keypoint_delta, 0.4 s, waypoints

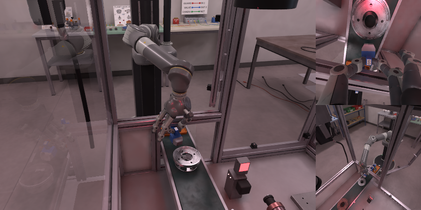R 79 573 784, -3 100 7, -92 0 -39, 9, tips 0 -16 175, 30 94 177, 0 16 177, -30 95 177. Base. Camera 695, 0 50 87, 100 1 0

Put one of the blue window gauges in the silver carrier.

R500524519493502460509500466t500526486i500500500m500459475r500500500 B500500500
